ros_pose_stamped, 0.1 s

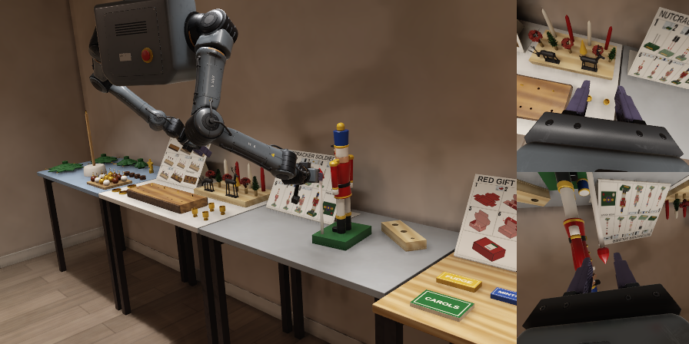R 293 -441 1063, 95 7 -29, -8 100 0, 40. L 514 203 1079, 71 -20 -68, -27 -96 0, 47. Base. Camera -1368 -1188 1532, 84 49 -23, 49 -87 -7
right_pose: {position: {x: 0.2929, y: -0.4409, z: 1.0629}, orientation: {x: -0.032, y: 0.802, z: 0.021, w: 0.596}}
right_gripper: {position: 0.0397}
left_pose: {position: {x: 0.5137, y: 0.2031, z: 1.0788}, orientation: {x: 0.907, y: -0.124, z: 0.398, w: 0.055}}
left_gripper: {position: 0.0466}
base: {forward: 0.0000, left: 0.0000, turn_left: 0.000}

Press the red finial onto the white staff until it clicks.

right_pose: {position: {x: 0.2932, y: -0.4407, z: 1.0628}, orientation: {x: -0.032, y: 0.802, z: 0.021, w: 0.596}}
left_pose: {position: {x: 0.5135, y: 0.2032, z: 1.0788}, orientation: {x: 0.907, y: -0.124, z: 0.398, w: 0.055}}
base: {forward: 0.0000, left: 0.0006, turn_left: 0.000}
